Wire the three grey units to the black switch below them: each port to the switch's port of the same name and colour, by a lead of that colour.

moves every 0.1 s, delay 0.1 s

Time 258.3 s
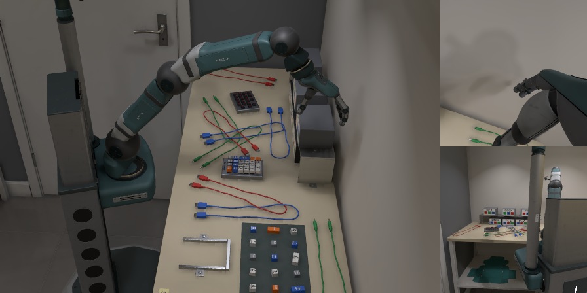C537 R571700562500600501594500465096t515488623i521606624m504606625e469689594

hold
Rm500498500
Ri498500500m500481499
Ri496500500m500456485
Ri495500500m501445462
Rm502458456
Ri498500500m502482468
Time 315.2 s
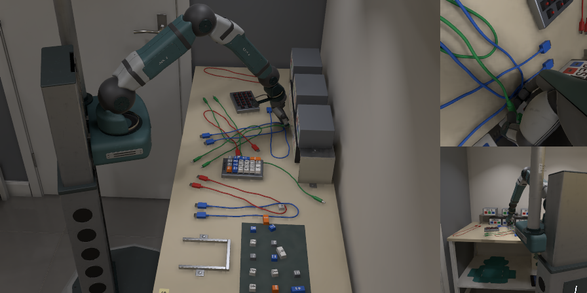C537 R565783666547576456500550587000t518534606i519554608m506546563e487665639

R507498500
R507497499501501499500
R508497499
R509497499
R510497499
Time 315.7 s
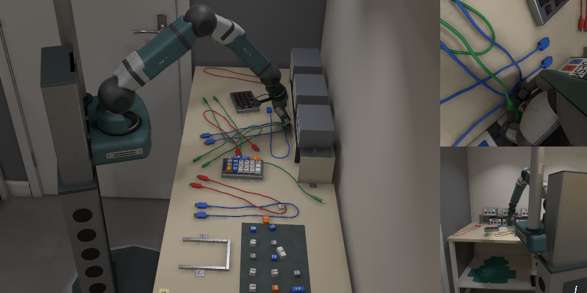C537 R567783666547576456501550587000t519535605i519554608m506546563e487666639

R511496498500501499500
R512496498
R511496499
R511495499
R511495499501501499500
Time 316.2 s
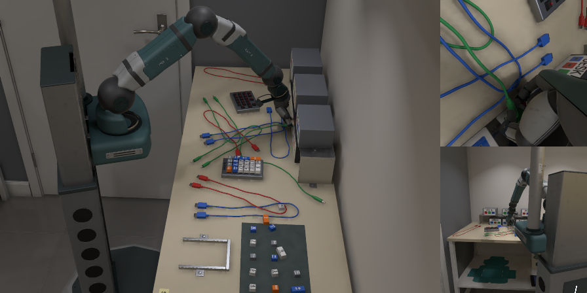C537 R569783666547576455501550586000t520535605i519555608m506546563e488667639

R511495498
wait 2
R507497499
R504498500
R501500501501501500500
R498501502500500500500
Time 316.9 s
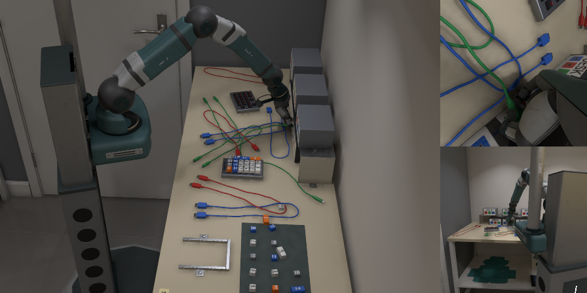C537 R569783666547576455501550587000t520536604i519555608m506546563e488667639

R498501501
Rt500513494i503484490
R499500501
R499500501500500500500
Rt501510495i502488493
Rt500504498i500496498
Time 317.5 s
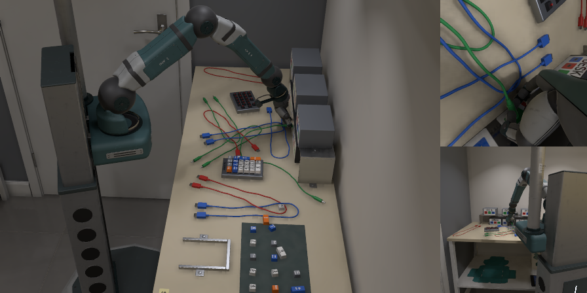C537 R568783666547576456501550587000t519535605i519554609m506546563e488666639

Rt500499500i500501500
Rt500497500i500503499
R500501500t500495501i500505499
Rt499490500i499512498m500499505
Rt498490500i499509499m500498507
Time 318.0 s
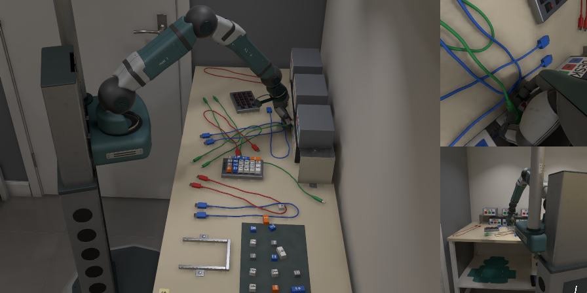C537 R568783666547576456501550587005t519532606i519558609m506546563e488666639

Rt498497500m500498507
R500498499t499503500i499500500m500500506
R496493500m500500504
R490486500m500500503
R484479501500499500500
